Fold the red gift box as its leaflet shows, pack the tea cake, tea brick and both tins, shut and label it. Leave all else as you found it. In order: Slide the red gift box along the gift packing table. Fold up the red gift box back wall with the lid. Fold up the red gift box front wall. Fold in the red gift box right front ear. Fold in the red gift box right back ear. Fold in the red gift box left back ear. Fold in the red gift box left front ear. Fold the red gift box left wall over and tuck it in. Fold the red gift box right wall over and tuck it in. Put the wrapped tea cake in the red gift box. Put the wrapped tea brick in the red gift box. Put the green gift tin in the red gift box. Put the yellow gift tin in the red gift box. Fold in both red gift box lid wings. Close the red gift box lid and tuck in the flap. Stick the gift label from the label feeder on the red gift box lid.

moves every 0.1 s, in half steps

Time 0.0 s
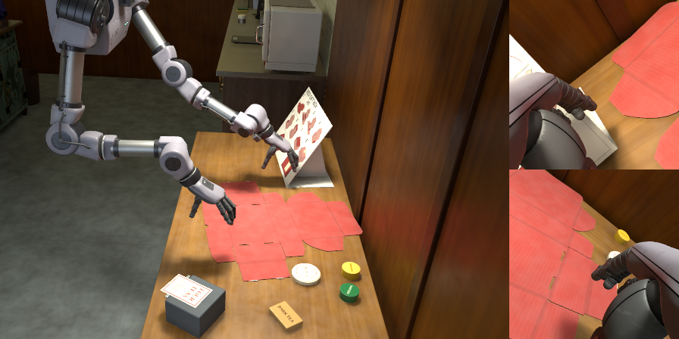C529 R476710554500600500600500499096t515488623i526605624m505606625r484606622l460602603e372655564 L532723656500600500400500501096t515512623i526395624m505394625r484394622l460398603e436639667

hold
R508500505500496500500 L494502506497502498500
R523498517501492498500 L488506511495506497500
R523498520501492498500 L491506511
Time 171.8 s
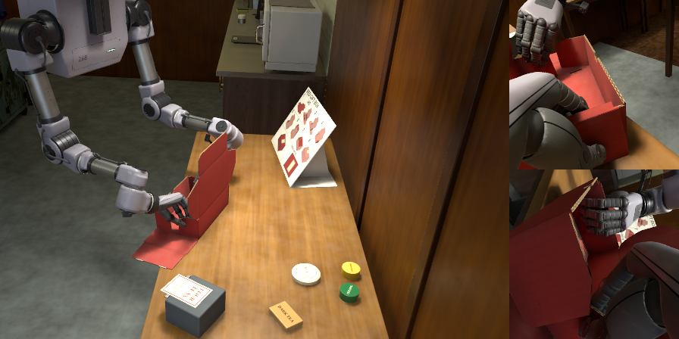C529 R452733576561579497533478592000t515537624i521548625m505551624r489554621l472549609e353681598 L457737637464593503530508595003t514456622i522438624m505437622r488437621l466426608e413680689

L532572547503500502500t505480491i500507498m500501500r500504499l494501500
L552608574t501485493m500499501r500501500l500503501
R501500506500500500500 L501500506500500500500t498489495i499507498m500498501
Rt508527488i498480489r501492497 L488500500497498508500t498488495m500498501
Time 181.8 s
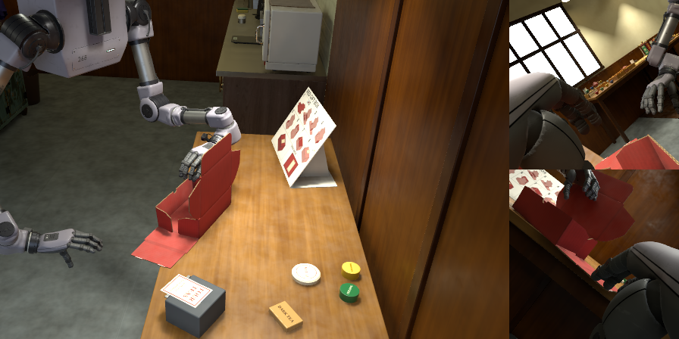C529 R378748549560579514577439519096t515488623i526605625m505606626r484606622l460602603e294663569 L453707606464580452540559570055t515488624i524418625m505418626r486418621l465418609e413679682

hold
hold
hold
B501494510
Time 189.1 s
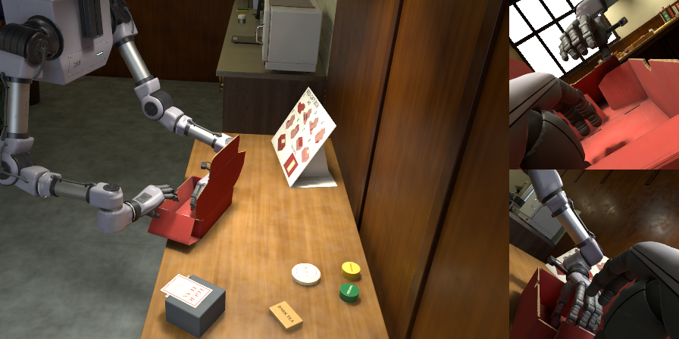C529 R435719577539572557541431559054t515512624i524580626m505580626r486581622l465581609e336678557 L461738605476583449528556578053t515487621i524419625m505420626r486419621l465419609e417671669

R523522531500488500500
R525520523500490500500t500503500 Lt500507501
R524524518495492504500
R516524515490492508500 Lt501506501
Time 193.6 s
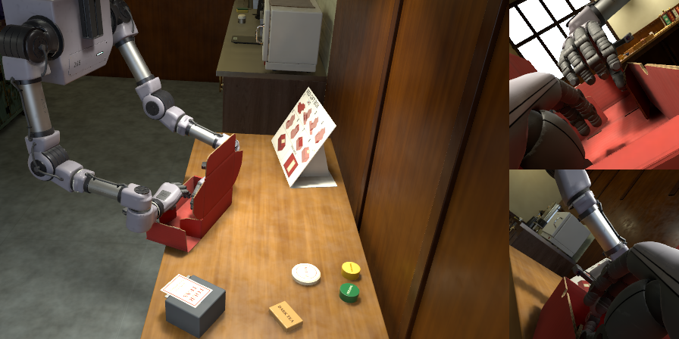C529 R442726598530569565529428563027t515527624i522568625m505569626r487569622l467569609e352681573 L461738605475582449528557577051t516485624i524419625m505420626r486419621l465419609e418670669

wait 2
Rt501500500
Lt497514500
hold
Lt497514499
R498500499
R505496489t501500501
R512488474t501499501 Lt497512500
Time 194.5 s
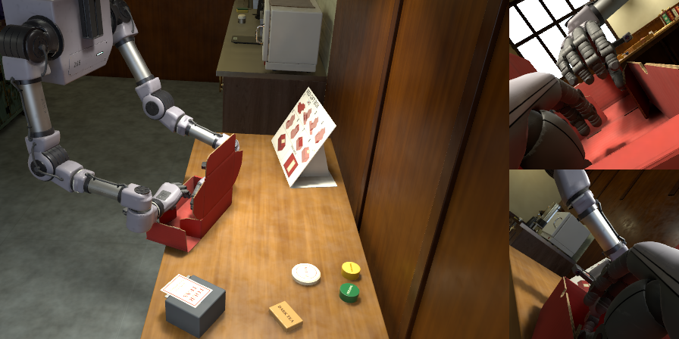C529 R442726597530569565529428563027t515526624i522568625m505569626r487569622l467569609e353681572 L461738605475582449528557577051t515486623i524419625m505420626r486419621l465419609e418670669

R510476462 Lt497511500
R501466458 Lt497510500
R482458458496504502500
R467458462493506503500t499500500 Lt497510500
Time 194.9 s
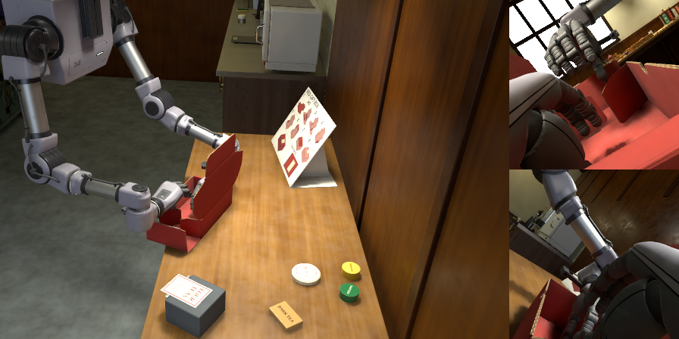C529 R443719588531570564530429564028t516525625i522568625m505569626r487569622l467569609e351680565 L461738605475582449528556578051t515485623i524419625m505420626r486419621l465419609e418670669

R471476479496506502500 Lt497509500
R487490494
Lt498508500
hold
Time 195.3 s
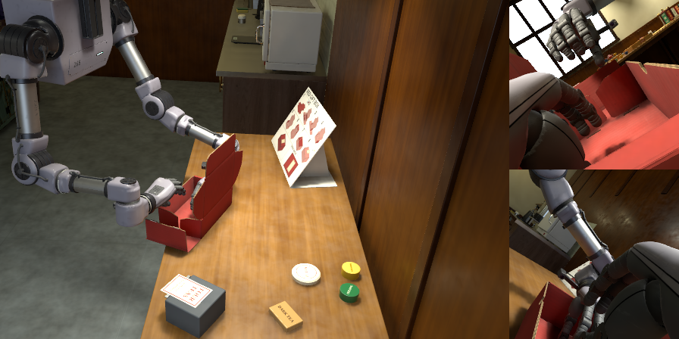C529 R440716585532572562533430564028t515525625i522568625m505569626r487569622l467569609e345680563 L461738605475583449529556578050t515485623i524419625m505420626r486419621l465419609e418670668

Lt498508500
Lt498507500
hold
R497502501
Lt498506500
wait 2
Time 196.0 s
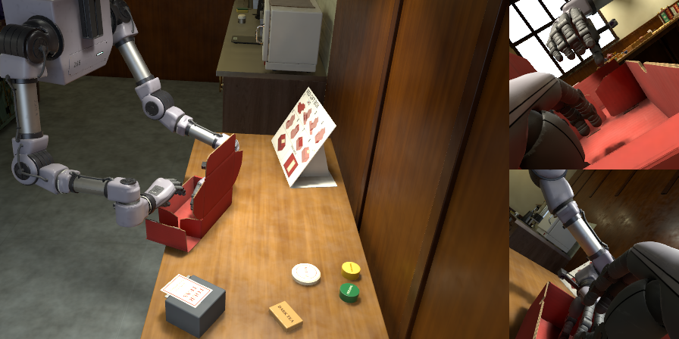C529 R440716585532572562533430564028t515525625i522568625m505569626r487569622l467569609e345680563 L461738605476583450529556578050t515485622i524419625m505420626r486419621l465419609e418670668

R497492486501498498500t500498500i500503500m500502500r500502500l499502500 Lt498505501
R496482469504498498500t500495500i501506500m500506500r499506500l499506500
R491470440508498495500t500491500i501509500m500509500r499509500l498509500 Lt499505501
R482468417510500495500t500489500i501510500m500510500r499510500l498510500
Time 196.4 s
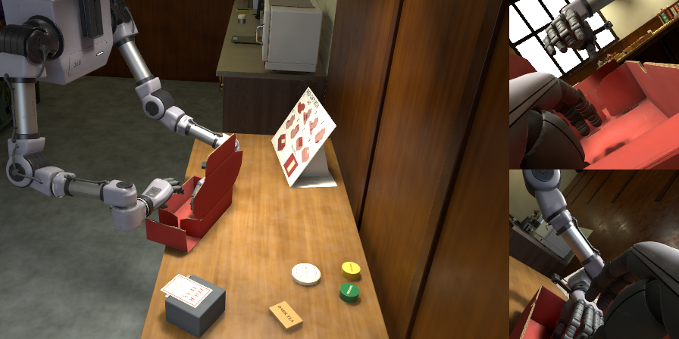C529 R439712579532569564531428562039t515520625i523574626m505574626r487574622l466575610e344678556 L461738606476583450529556578049t515484623i524419625m505420626r486419621l465419609e418670668

R470484405512506493500t500489500i501511500m500511500r499510500l498508500
R460508410512514496500t500489500i501511500m500511500r499511500l498510500
R448538426510522499500t500489500i501511500m500511500r499511500 Lt499506501
R441558441506526502500t500488500i501511500m500511500r499511500l498507498
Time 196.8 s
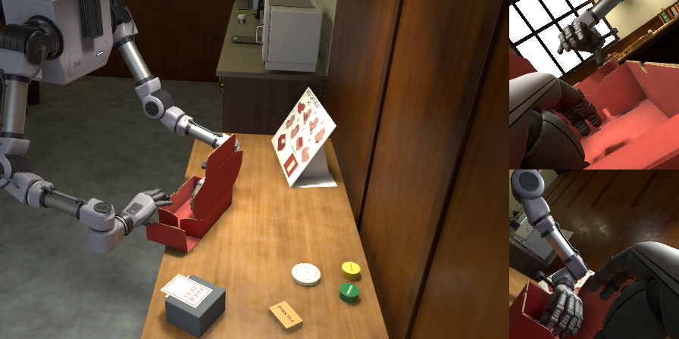C529 R430714559542563565535422552070t515505625i524589626m505590626r485590622l463588609e337672541 L461738606476583449529556578049t515484623i524419625m505420626r486419621l465419609e418670669

R435574461503530507500t500488500i501511500m500511500r499511500l498509497 Lt499507501
R433578474499532509500t500489499i501509500m500511499r499511500
R434580489495532511500t500490498i501507500m500511500r499511500l497512495 Lt499507501
R436580497490530512500t501493498i501507499m500508500l498509496
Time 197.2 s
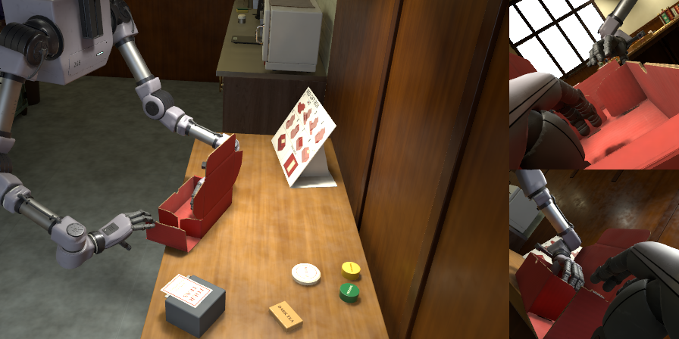C529 R417731554552567554551426543096t515491624i526602626m505604626r484604622l461597606e325669541 L461738606475583449529556578050t515484623i524419625m505420626r486419621l465419609e418670669

R441580507487532513500 Lt499508501
R453574515487530513500
R465570518484530514500t500499500 Lt499508501
R475566517482528513500
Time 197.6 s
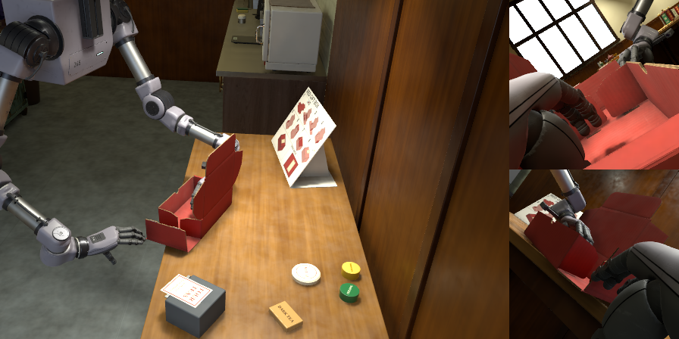C529 R408747556555577534567436537096t515488623i526604625m505606626r484606622l460602603e315669548 L461738606475582449529556577050t515484624i524419625m505420626r486419621l465419609e418670669

R490556515488518507500 Lt499509501
R505548510
R518548509499500497500
R523554512 Lt499510501
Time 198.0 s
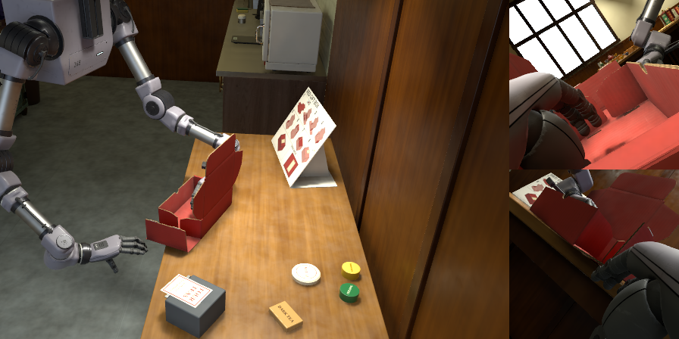C529 R410758558556578529569437536096t515488623i526604625m505606626r484606622l460602603e319674554 L461738606475582449529557577050t515484624i524419625m505420626r486419621l465419609e418670669

R528544516501500498500
R529530514501500498500 Lt499511501
R524520511 Lt499512500
R518512509
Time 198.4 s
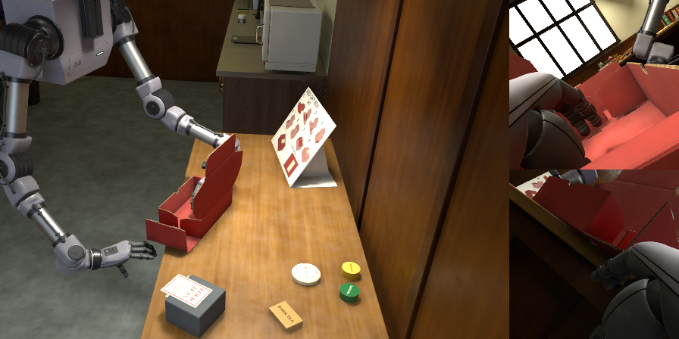C529 R416764561557577529568436535096t515488623i526604625m505606626r484606622l460602603e332677557 L461738606475582449528557577049t515484625i524419625m505420626r486419621l465419609e419670669

R507506504500500500500 Lt499513500
hold
Lt499513500
Lt499514500
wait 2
R497500498 Lt499515499
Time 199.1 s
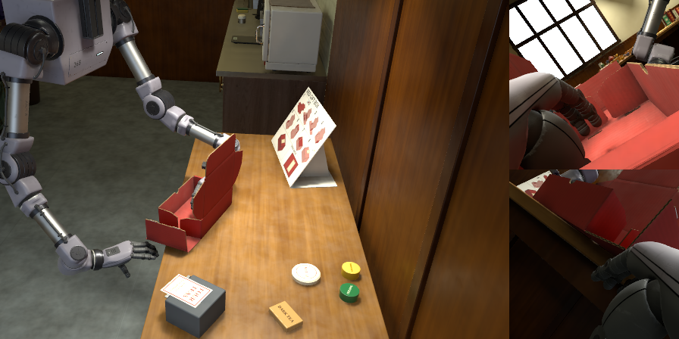C529 R417765562557577529568436535096t515488623i526604625m505606626r484606622l460602603e333678557 L461738606475582448528557577050t515484625i524419625m505420626r486419621l465419609e419670669

R495500497
Lt498515499
hold
hold
R499490502t500503501i500498501m500498500r500499500l500499500
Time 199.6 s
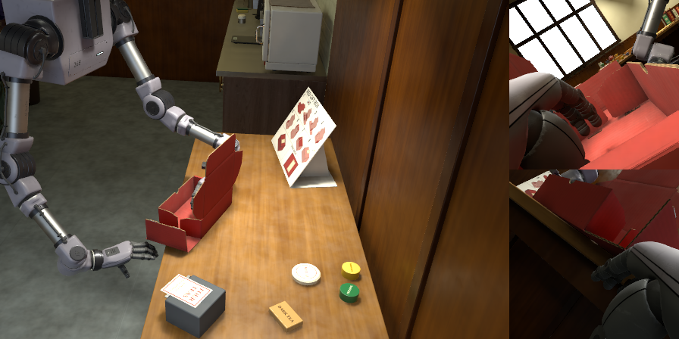C529 R417765561557577529568436535096t515488623i526604625m505606626r484606622l460602603e333678557 L461738605475582449528557577051t515485624i524419625m505420626r486419621l465419609e418670669

R501476503t500507502i499495501m500495500r500495500l501497502
R501468503t500510501i499491500m500492499r501492500l501495503 Lt498514500
R502462504t500511501i499490500m500490500r501490500l502493504 Lt498513500
R507460504501496498500t500510500i499490500m500489500r501490500l501493503
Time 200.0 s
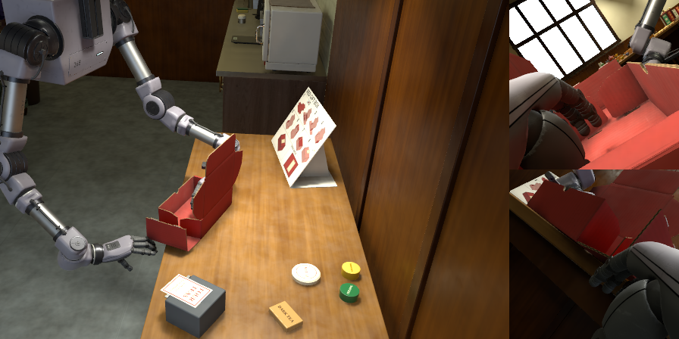C529 R418758562557577529568436535083t516498625i525594626m505598625r485598622l461597606e326677558 L461738605475582449528557577051t515485624i524419625m505420626r486419621l465419609e418670669

R511462502501492498500t499510500i499490500m500490500r501490500l502493503
R513464501501490498500t499510500i499490500m500490500r501490500l502492502
R515468502501488498500t500509500i500497500m500494500r501489500l502491502 Lt499512499
R519468503502482497500t501509500i500497500r501493500l502492501
